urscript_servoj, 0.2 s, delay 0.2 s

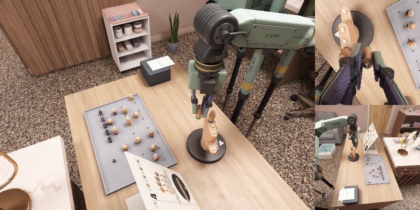R joints -102 109 68 106 65 104 110, 537 301 214, 1 0 -100, 85 -52 1, 15. Torso joints 611. Base. Camera 815 594 658, -30 -61 -74, -88 47 -3
servoj([-1.7776, 1.9011, 1.1947, 1.8557, 1.1413, 1.8066, 1.9279])
rq_move(224)
set_torso([0.611])
set_base([0.000, 0.000, 0.0000])

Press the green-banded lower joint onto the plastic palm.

servoj([-1.8649, 1.8844, 1.1573, 1.8303, 1.1494, 1.8642, 2.0466])
rq_move(255)
